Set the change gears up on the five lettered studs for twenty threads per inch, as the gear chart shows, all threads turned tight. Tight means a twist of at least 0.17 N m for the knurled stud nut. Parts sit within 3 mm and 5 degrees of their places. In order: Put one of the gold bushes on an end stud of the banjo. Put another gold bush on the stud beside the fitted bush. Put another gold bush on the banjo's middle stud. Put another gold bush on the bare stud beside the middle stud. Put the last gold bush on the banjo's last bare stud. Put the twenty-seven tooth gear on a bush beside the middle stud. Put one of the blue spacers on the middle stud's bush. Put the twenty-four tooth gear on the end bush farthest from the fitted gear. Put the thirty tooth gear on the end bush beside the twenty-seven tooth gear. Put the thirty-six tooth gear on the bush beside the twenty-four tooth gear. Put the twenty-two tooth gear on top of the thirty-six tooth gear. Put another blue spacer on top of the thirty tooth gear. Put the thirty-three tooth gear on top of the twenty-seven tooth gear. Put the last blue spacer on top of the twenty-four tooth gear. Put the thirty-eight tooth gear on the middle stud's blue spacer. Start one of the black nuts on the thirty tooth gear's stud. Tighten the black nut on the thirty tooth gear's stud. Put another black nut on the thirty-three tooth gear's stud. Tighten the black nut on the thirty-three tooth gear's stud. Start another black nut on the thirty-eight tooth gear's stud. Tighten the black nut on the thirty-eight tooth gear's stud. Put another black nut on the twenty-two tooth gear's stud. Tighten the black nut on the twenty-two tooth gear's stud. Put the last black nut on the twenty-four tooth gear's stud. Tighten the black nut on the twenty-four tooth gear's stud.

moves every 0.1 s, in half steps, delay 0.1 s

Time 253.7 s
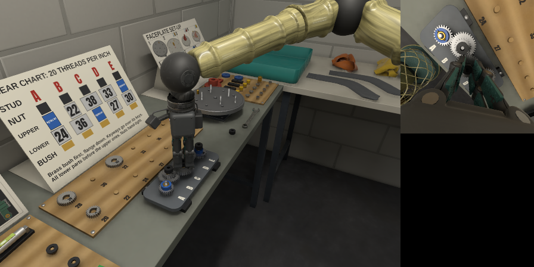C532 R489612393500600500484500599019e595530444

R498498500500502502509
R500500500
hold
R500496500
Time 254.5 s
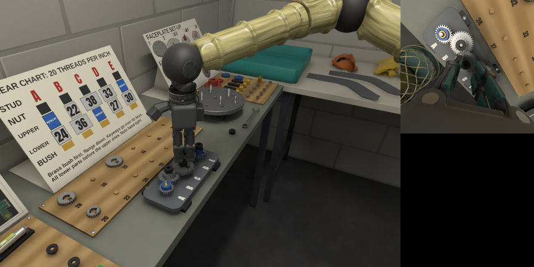C532 R490606395499600500484500599033e597528444

R554482581500496500500e577500530
R558492587e581506530
R556498589500496498500e581510528
R556500587500494498500e577512524
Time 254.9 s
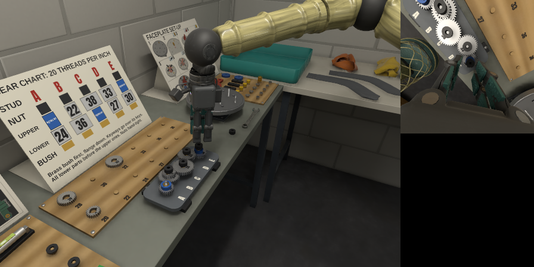C532 R503603416499600500481500598033e617528452

R558500589500494498500e575512519
R558502589500494500500e575514517
R556506587500494500500e573516515
R556512587e564514511
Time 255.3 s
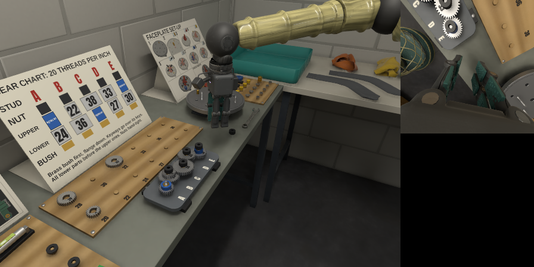C532 R516603435499600499476501597033e634532456

R552524582502496498500e558516509
R549534572502494500500e552524508
R536544554e536524506
R522548535500498500500e520524505
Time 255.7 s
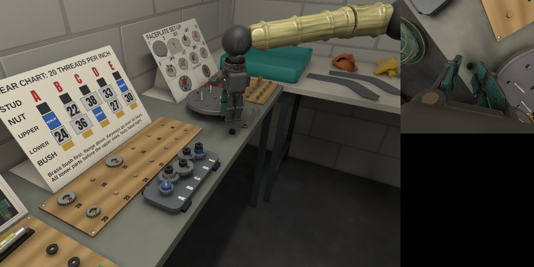C532 R526609450499600499474500596033e644535457

R509540514
R502528502
R500514498
hold
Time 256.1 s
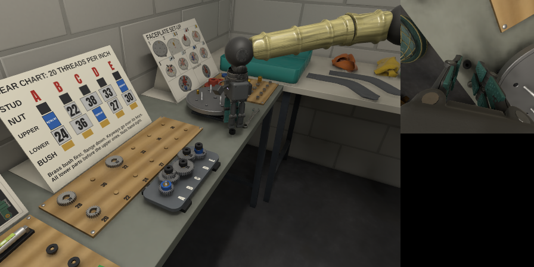C532 R528618454499600499473501596033e647539458

hold
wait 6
R498498498
hold
hold
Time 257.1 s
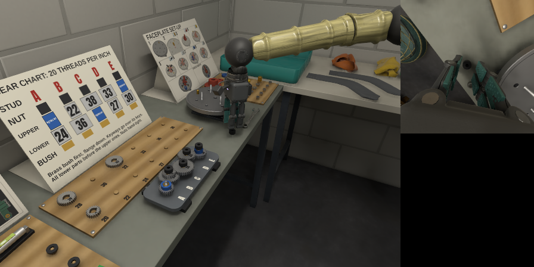C532 R527617453499600499473500596033e646539458

hold
R500508500
R502518498
R502526498
R500528500
